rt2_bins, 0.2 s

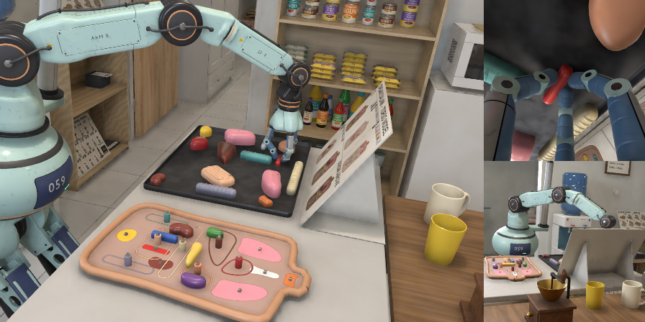R 551 366 20, -1 0 -100, 100 -1 -1, 12, tips 0 -17 146, 10 8 144, -10 8 144. Base. Camera 685 -869 582, -18 88 -43, 97 24 8

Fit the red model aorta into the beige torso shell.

0 128 127 140 128 128 128 255 128 128 128 128 128 128 128 128 128 128 128 128
